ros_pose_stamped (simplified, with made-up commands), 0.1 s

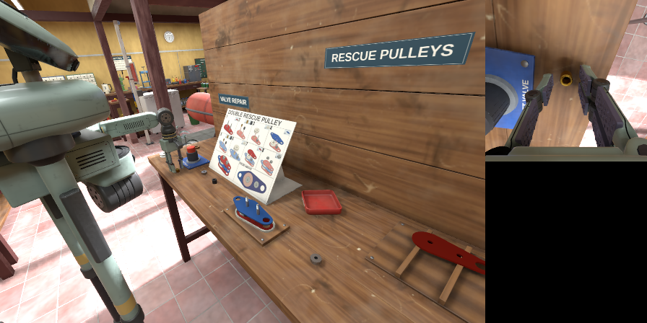R 570 205 28, 0 1 -100, -99 12 0, 36. Base. Camera 29 -637 467, 71 57 -42, 59 -80 -8
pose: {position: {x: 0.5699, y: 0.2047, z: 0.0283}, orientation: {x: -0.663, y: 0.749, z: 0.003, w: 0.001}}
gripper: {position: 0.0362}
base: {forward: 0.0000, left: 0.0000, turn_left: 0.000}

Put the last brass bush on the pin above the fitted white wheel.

pose: {position: {x: 0.5698, y: 0.2046, z: 0.0203}, orientation: {x: -0.664, y: 0.748, z: 0.003, w: 0.002}}
gripper: {position: 0.0259}
base: {forward: -0.0001, left: -0.0003, turn_left: 0.000}
